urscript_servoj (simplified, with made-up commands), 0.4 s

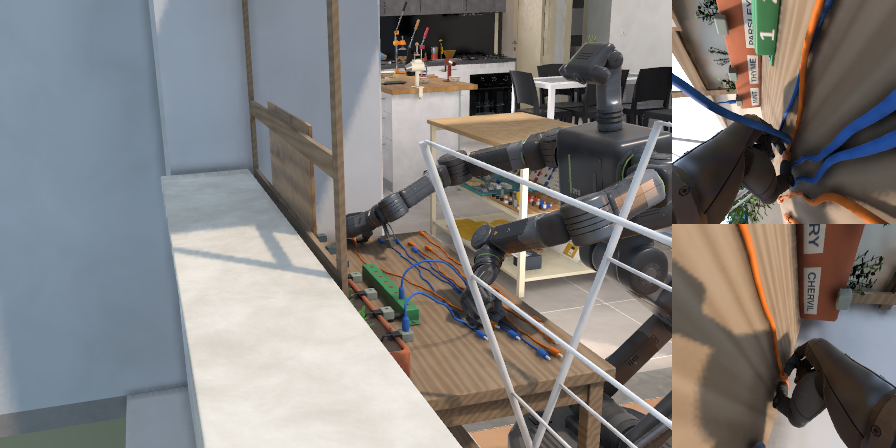R joints 76 47 -84 80 18 -82 36, 605 -455 5, -12 -74 -66, 99 -16 0, 1, tips 18 35 106, 18 58 108, 7 44 65, -10 41 58, -21 40 52. L joints 92 31 -112 104 40 -110 73, 491 268 6, -17 73 -67, -97 -23 0, 2, tips 16 -32 108, 18 -55 110, 6 -44 69, -10 -40 61, -21 -40 55. Torso joints 219. Base. Camera 1185 1647 685, -23 -93 -27, -97 25 -4
right: servoj([1.3196, 0.8210, -1.4633, 1.3981, 0.3213, -1.4337, 0.6315])
right: rq_move(251)
right: set_thumb([0.018, 0.035, 0.106])
right: set_index([0.018, 0.058, 0.108])
right: set_middle([0.007, 0.044, 0.065])
right: set_ring([-0.010, 0.041, 0.058])
right: set_little([-0.021, 0.040, 0.052])
left: servoj([1.6136, 0.5469, -1.9517, 1.8198, 0.6902, -1.9175, 1.2721])
left: rq_move(250)
left: set_thumb([0.016, -0.032, 0.108])
left: set_index([0.018, -0.055, 0.110])
left: set_middle([0.006, -0.044, 0.069])
left: set_ring([-0.010, -0.040, 0.061])
left: set_little([-0.021, -0.040, 0.055])
set_torso([0.219])
set_base([0.000, 0.000, 0.0000])

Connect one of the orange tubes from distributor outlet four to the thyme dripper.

right: servoj([1.3378, 0.8226, -1.4558, 1.4210, 0.3297, -1.4619, 0.6187])
right: rq_move(255)
right: set_thumb([0.019, 0.044, 0.101])
right: set_index([0.021, 0.048, 0.102])
right: set_middle([0.007, 0.045, 0.062])
right: set_ring([-0.010, 0.042, 0.055])
right: set_little([-0.021, 0.041, 0.051])
left: servoj([1.6590, 0.5293, -1.9720, 1.8309, 0.7345, -1.9235, 1.2885])
left: rq_move(255)
left: set_thumb([0.019, -0.047, 0.099])
left: set_index([0.022, -0.037, 0.098])
left: set_middle([0.007, -0.044, 0.064])
left: set_ring([-0.010, -0.041, 0.058])
left: set_little([-0.021, -0.041, 0.052])
set_torso([0.218])
set_base([0.000, 0.000, -0.0004])
